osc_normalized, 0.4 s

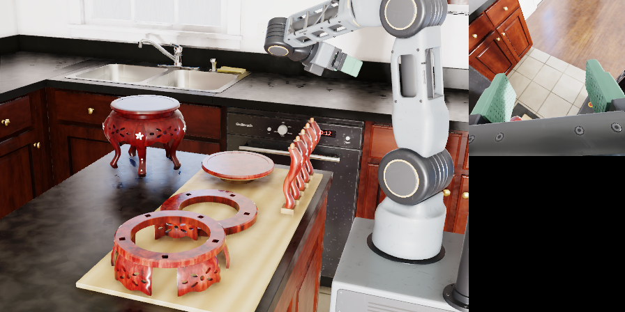R 259 -277 1265, -73 -57 -38, -63 78 4, 86. Base. Camera 57 1137 1519, 30 -89 -33, -94 -33 2

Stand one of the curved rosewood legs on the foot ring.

[0.113, 0.228, -0.070, 0.177, -0.293, -0.305, 0.03, 0.000, 0.000, 0.000]
